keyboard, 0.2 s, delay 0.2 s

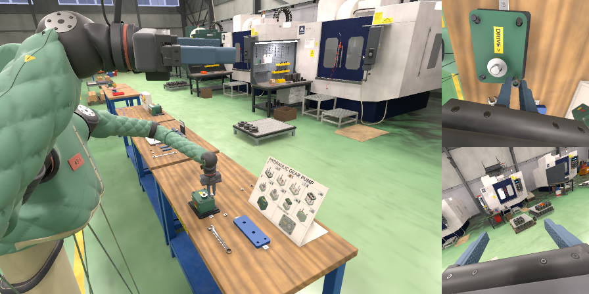R -3 8 416, 98 7 18, 18 11 -98, 110. L -89 767 1177, 0 100 0, 95 0 30, 16. Base. Camera 881, -2 38 92, 100 5 0

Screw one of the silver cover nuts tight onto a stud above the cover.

L> f4 s1 x16
